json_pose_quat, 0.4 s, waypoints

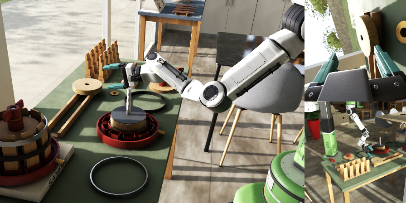R 761 -583 98, 74 -63 -24, -18 16 -97, 82. Base. Camera 1296 647 692, -47 -75 -47, -86 50 7
{"arm": {"position": [0.761, -0.583, 0.098], "rotation": [0.258, -0.329, 0.716, -0.560], "gripper": 0.082}, "base": [0.000, 0.000, 0.000]}

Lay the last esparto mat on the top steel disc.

{"arm": {"position": [0.785, -0.605, 0.065], "rotation": [0.257, -0.328, 0.716, -0.561]}}
